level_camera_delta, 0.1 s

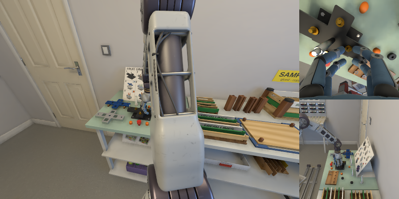R -5 447 595, 0 100 1, 94 0 33, 18, tips 18 -17 146, 18 16 146, -18 15 147, -18 -16 146. Base. Head -52 31. Camera 511, 0 51 86, 100 0 0

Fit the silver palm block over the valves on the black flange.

R500485500500500500499t500501500i500500500m500500500r500499501 B500500500
